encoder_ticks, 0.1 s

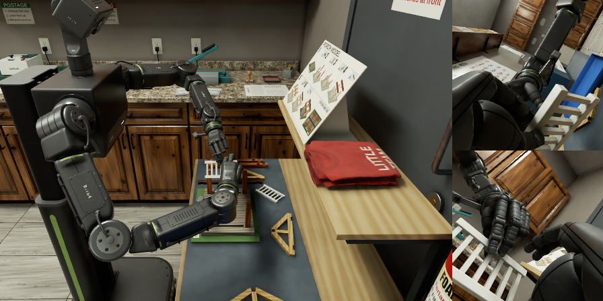R joints 27 37 -34 92 135 -54 -89, 496 -67 246, 15 82 -55, 5 55 83, 73, tips 13 -4 104, 20 82 105, 5 82 105, -8 34 56, -18 33 50. L joints 83 46 -106 113 -8 7 59, 465 -12 251, 36 -53 -76, 12 84 -53, 5, tips 13 -31 104, 18 -48 107, 4 -48 105, -8 -34 55, -18 -33 50. Torso joints 749. Base. Camera 481 -918 812, 0 87 -50, 100 0 0
2354,2473,1660,3089,3589,1439,1037,73,13,-4,104,20,82,105,5,82,105,-8,34,56,-18,33,50,2988,2574,838,3334,1956,2125,2723,5,13,-31,104,18,-48,107,4,-48,105,-8,-34,55,-18,-33,50,749,0,0,2048

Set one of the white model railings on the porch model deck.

2344,2556,1650,3136,3605,1484,1138,73,13,-4,104,20,82,105,5,82,105,-8,34,55,-18,33,50,2949,2556,884,3328,1942,2039,2700,0,14,-45,99,17,-41,105,4,-42,102,-8,-34,55,-18,-33,50,749,0,0,2048
